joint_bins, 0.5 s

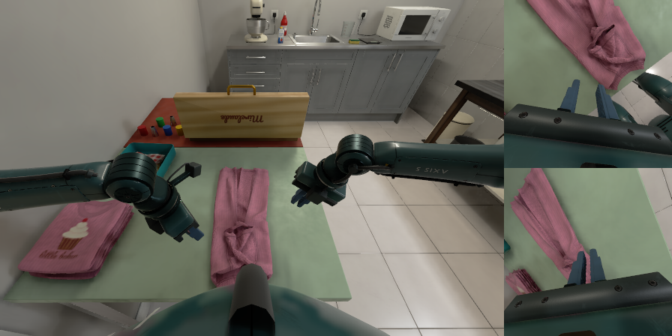R joints 88 50 -102 116 -101 56 -92, 438 -125 922, 19 33 -93, -31 -87 -37, 9. L joints 79 55 -91 133 73 -73 29, 349 136 931, 13 -22 -97, -77 -63 4, 30. Torso joints 415. Base. Head 0 43. Camera 112 0 1348, 73 0 -68, 0 -100 0

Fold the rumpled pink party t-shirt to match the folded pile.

118 122 129 144 120 132 191 48 117 134 120 136 114 148 68 77 128 128 128 128 128 128
